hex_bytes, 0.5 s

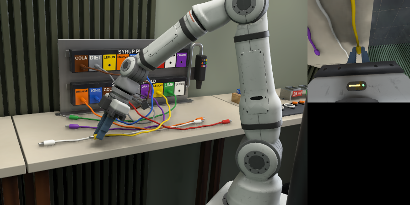R -149 381 922, -44 87 -22, 45 0 -89, 14. Base. Camera 421, 1 28 96, 100 -5 0

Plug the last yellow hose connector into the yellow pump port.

6895BB2CAB00798CEEFFC800800800
